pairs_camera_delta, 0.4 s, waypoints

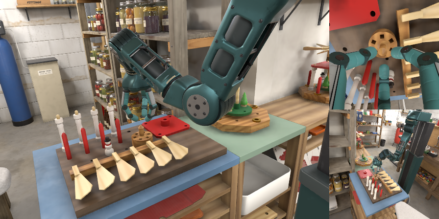R -71 19 754, 8 92 38, -18 39 -90, 28, tips 0 -23 153, 19 11 152, -19 11 152. Base. Camera 1213, -6 -93 -36

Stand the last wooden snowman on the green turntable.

position x=-86 y=+33 z=-37 rotation rx=-1.0 ry=-5.5 rz=-1.3 grip=+1 index index_x=+0 index_y=+0 index_z=+0 middle middle_x=+0 middle_y=+0 middle_z=+0 | base forward=+0 left=+0 turn_left=+0.0
